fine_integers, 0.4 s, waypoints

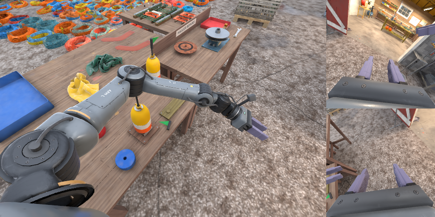R 652 -130 1167, 70 12 -71, 17 -99 0, 70. L 673 97 1065, 45 -84 -29, -81 -53 26, 42. Base. Head 60 53. Camera 197 64 1579, 30 52 -80, 87 -49 0
65191,-13008,116701,-28293,-2414,-11704,6982,67324,9652,106456,18973,-8005,11884,4202,0,0,0,10539,9295

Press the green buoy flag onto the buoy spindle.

65187,-13003,116696,-28300,-2410,-11707,6982,63905,20711,102401,22493,-4399,9691,4202,8,-9,-1,10513,9297
